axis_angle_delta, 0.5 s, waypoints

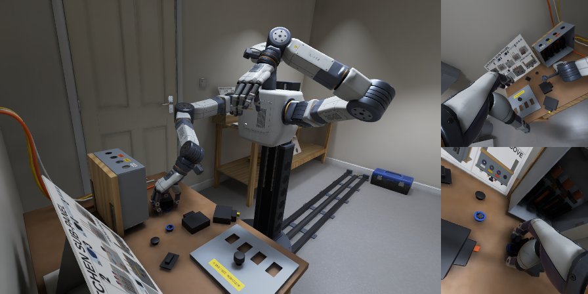R 665 34 18, 0 0 -100, 97 -25 0, 43, tips 15 17 125, 23 76 126, 6 76 126, -10 40 66, -22 39 59. L 492 231 393, 0 0 -100, -100 0 0, 96, tips 15 12 123, 21 -106 124, 4 -106 125, -13 -107 122, -28 -104 102. Base. Camera 1026 666 497, -67 -68 -32, -72 69 4

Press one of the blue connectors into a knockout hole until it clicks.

right position: 0.0 0.0 3.9; gripper: 4.3; thumb: 0.0 0.1 0.0; middle: 0.0 0.0 0.0; ring: 0.0 0.0 0.0; little: 0.1 0.0 0.0
base: 0.0 0.0 0.0
